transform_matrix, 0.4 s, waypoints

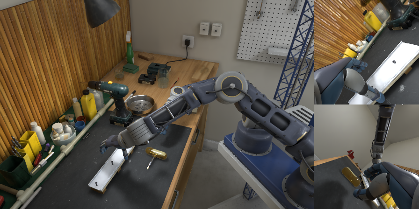R 515 -347 57, 52 45 -72, 55 47 69, 46, tips 13 10 105, 17 69 105, 4 69 105, -11 69 102. L 740 -309 65, 8 -9 -99, -65 75 -12, 81, tips 13 7 104, 18 -86 105, 3 -86 105, -11 -86 102. Camera 866 375 787, -33 -74 -59, -91 42 -1
right matrix: -0.650 0.551 0.523 0.515 0.760 0.468 0.451 -0.347 0.003 0.691 -0.723 0.057; gripper: 0.046; thumb: 0.013 0.010 0.105; index: 0.017 0.069 0.105; middle: 0.004 0.069 0.105; ring: -0.011 0.069 0.102
left matrix: -0.760 -0.646 0.077 0.740 -0.650 0.754 -0.095 -0.309 0.003 -0.122 -0.993 0.065; gripper: 0.081; thumb: 0.013 0.007 0.104; index: 0.018 -0.086 0.105; middle: 0.003 -0.086 0.105; ring: -0.011 -0.086 0.102

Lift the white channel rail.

right matrix: -0.650 0.551 0.523 0.515 0.760 0.468 0.451 -0.347 0.004 0.691 -0.723 0.057; gripper: 0.047; index: 0.017 0.070 0.105
left matrix: -0.760 -0.646 0.077 0.740 -0.650 0.754 -0.095 -0.309 0.003 -0.122 -0.992 0.030; thumb: 0.012 0.008 0.104; middle: 0.004 -0.087 0.105; ring: -0.010 -0.086 0.102
